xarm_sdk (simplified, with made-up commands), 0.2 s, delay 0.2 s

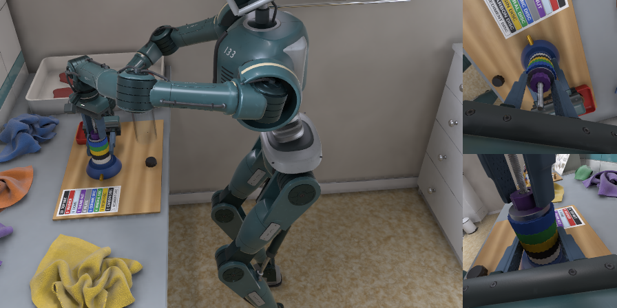R 521 25 79, 0 97 -25, 100 0 0, 55. L 520 28 152, 0 0 -100, 79 -61 -1, 41. Base. Camera 212 1245 1003, -6 -78 -62, -100 9 -2
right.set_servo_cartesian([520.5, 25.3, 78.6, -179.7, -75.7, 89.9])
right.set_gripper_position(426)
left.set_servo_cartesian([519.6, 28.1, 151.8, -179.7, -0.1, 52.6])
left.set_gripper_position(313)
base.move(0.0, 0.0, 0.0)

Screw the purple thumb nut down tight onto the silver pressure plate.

right.set_servo_cartesian([520.5, 25.4, 78.7, -179.7, -75.7, 89.9])
right.set_gripper_position(369)
left.set_servo_cartesian([519.2, 28.1, 152.0, -179.9, -0.1, 55.3])
left.set_gripper_position(4)
